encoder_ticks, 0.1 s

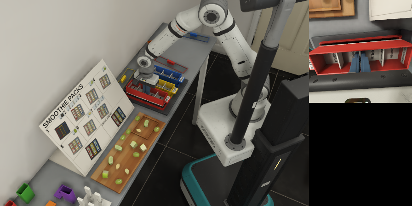R joints -54 29 114 0 37 -76, 343 390 909, 0 0 -100, 76 65 0, 2. Torso joints 505. Base. Camera -616 748 2003, 61 -25 -75, -38 -92 0
1433,2380,3343,2047,2466,1178,2,505,0,0,2048

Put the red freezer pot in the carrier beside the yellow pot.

1433,2383,3342,2047,2465,1179,0,505,0,0,2048
